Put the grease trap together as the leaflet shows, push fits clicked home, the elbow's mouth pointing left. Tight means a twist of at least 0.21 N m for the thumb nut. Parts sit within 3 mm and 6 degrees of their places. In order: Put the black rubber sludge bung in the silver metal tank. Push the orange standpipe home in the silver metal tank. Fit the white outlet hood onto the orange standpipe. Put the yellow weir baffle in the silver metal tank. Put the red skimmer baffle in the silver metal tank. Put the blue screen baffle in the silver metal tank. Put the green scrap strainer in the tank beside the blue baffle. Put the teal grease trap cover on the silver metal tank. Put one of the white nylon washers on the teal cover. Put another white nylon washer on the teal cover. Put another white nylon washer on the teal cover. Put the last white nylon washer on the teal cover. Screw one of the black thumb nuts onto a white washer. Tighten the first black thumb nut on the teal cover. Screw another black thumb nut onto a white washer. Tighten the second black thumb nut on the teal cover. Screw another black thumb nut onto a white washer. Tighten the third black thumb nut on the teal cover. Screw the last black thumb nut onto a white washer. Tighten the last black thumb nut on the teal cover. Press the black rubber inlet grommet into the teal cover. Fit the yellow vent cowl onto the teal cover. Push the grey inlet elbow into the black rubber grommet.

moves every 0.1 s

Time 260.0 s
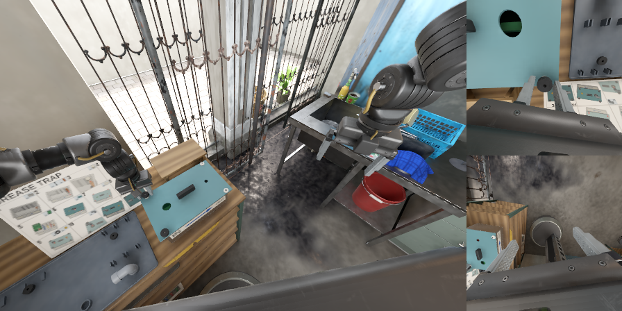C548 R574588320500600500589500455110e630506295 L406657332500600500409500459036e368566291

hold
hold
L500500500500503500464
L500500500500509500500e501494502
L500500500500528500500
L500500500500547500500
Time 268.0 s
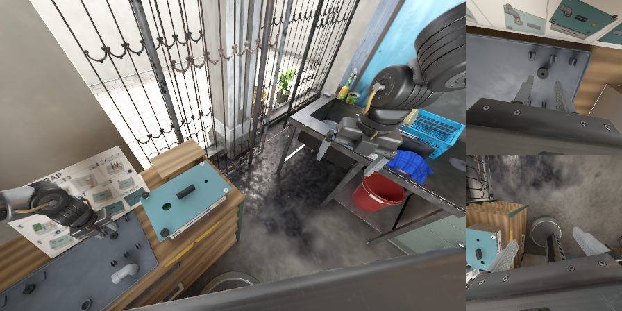C548 R574588320500600500589500455110e630507296 L370680301500600500579500561041e349567261

L497518497501495500500
L500510500
hold
L500500501500500500500
L500500500
hold
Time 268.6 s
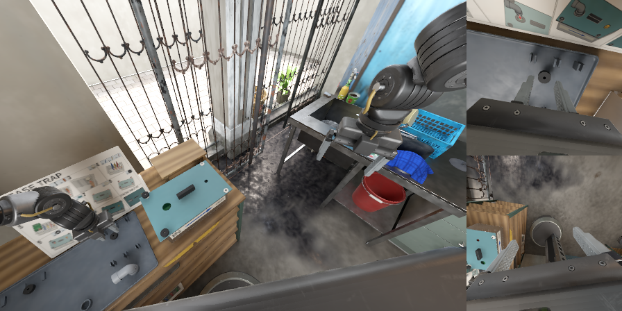C548 R574588320500600500589500455110e630507296 L370683300500600500578500562041e349570261

L500504500
L500512500
L500518501
L499518501
L499513501
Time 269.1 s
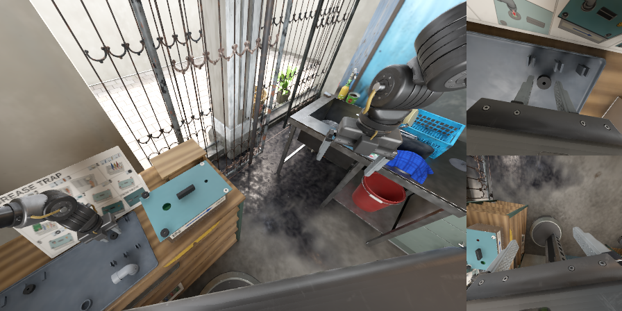C548 R574588320500600500589500455110e630507295 L370690300500600500578500562041e351574263

hold
hold
L501500500
L501500500500500500460
hold
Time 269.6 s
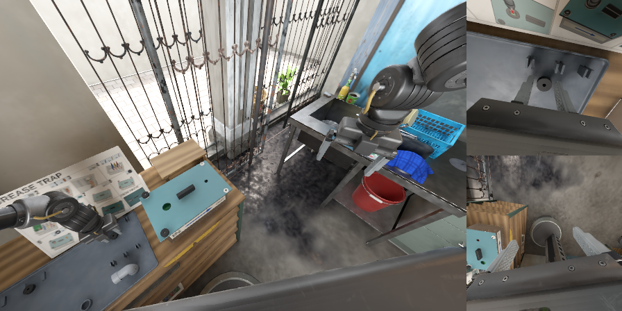C548 R574588320500600500589500455110e630507296 L370691300500600500578500562041e351575263

hold
hold
hold
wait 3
L500491500
L500481500
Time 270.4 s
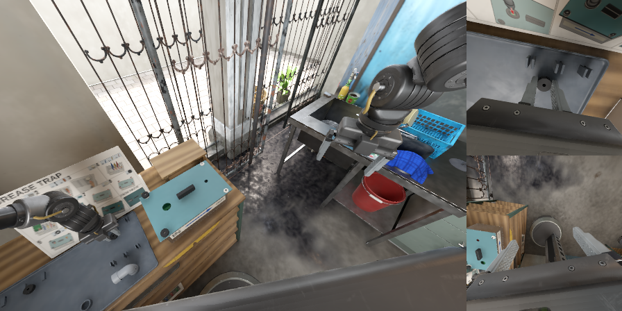C548 R574588320500600500589500455110e630507295 L370690300500600500578500562026e351574263

L502465501500499500500
L507455502500497500500e492475493
L515449504500493500500e494472497
L523450507499489500500
L533455510499485500500
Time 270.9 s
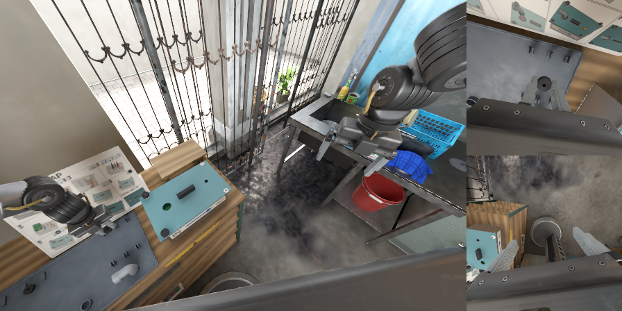C548 R574588320500600500589500455110e630507296 L375670302500600501573499569026e348563261

L541462513499482500500
L547470515499479500500
L551475516499477500500
L553480516499476500500
L554482516500475500500e528494543
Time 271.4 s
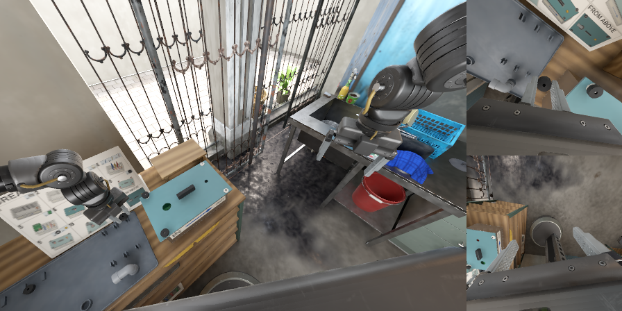C548 R574588320500600500589500455110e630507296 L396655309500600500545500589026e355559275

L555483517500475500500e531490544
L555484516500475500500e536485545
L555486517500475499500e540485544
L554487517500475499500e542488541
Re500501500 L555488517499474499500e546485539
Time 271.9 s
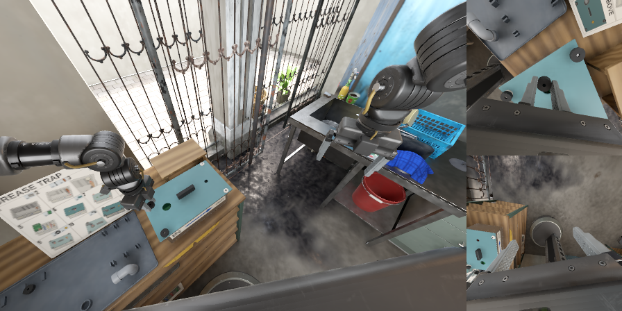C548 R574588320500600500589500455110e629507295 L422648317500600500505500600026e372554296

L555488517500474500500e548487536
L555490517500474500500e549490532
Re500500500 L556490517500475500500e550494528
L557491517500475499500e555487526
L556493517500475499500e554489522
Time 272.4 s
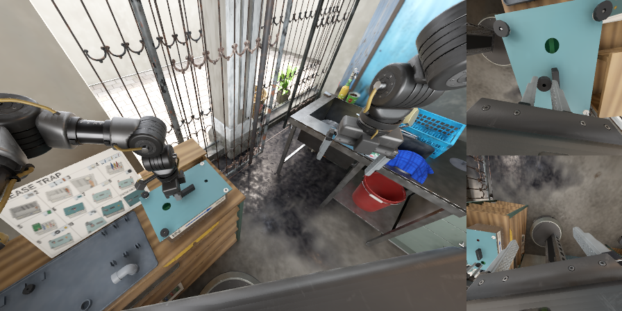C548 R574588320500600500589500455110e629507295 L449643326500600500464500593026e396548311

L556496517500474500500
L555496516500474500500e555498515
L556495517500474500500e557494512
L555497517501475499500e557497508
L553503516500476499500
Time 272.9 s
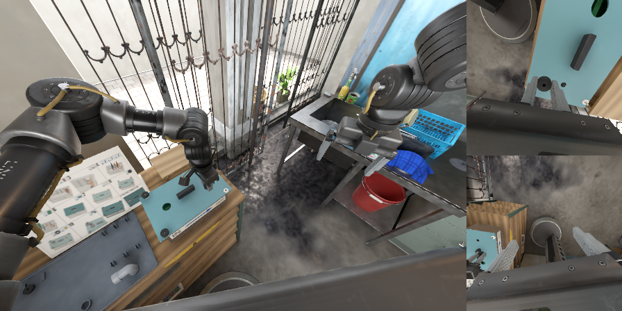C548 R574588320500600500589500455110e629507295 L476640334500600500428500569026e423545319

L547508515500478500500
L534517511500484500500
L520524507501490500500
L508525502
L502518501
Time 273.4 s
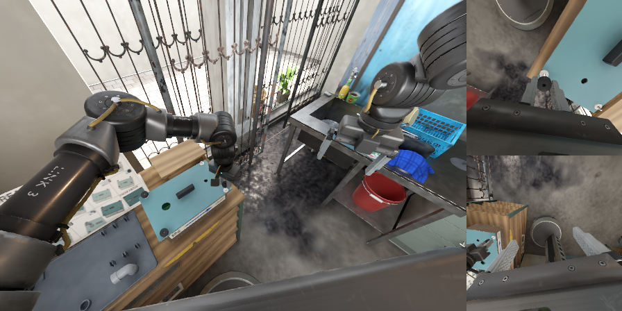C548 R574587320500600500589500455110e629506295 L491648339500600500413500550026e439553319

L499510500
hold
hold
hold
hold
